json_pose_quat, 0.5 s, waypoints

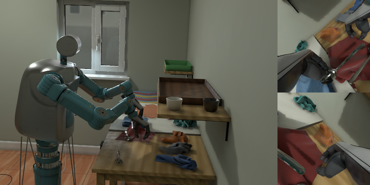R 565 24 31, -4 1 -100, 100 -1 -4, 24, tips 15 27 124, 21 66 125, 4 67 125. L 516 221 78, -17 -6 -98, -99 2 17, 0, tips 15 -41 124, 22 -53 125, 5 -53 125. Base. Camera 613 -1930 710, -4 98 -21, 100 4 4
{"right": {"position": [0.565, 0.024, 0.031], "rotation": [0.017, -0.711, -0.703, 0.014], "gripper": 0.024, "thumb": [0.015, 0.027, 0.124], "index": [0.021, 0.066, 0.125], "middle": [0.004, 0.067, 0.125]}, "left": {"position": [0.516, 0.221, 0.078], "rotation": [0.081, 0.699, -0.709, -0.039], "gripper": 0.000, "thumb": [0.015, -0.041, 0.124], "index": [0.022, -0.053, 0.125], "middle": [0.005, -0.053, 0.125]}, "base": [0.000, 0.000, 0.000]}

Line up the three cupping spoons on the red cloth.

{"right": {"position": [0.565, 0.030, 0.025], "rotation": [0.017, -0.711, -0.703, 0.012], "gripper": 0.033, "thumb": [0.015, 0.021, 0.124], "index": [0.021, 0.072, 0.125], "middle": [0.004, 0.073, 0.125]}, "left": {"thumb": [0.018, -0.056, 0.119], "index": [0.020, -0.043, 0.120], "middle": [0.005, -0.047, 0.122]}}
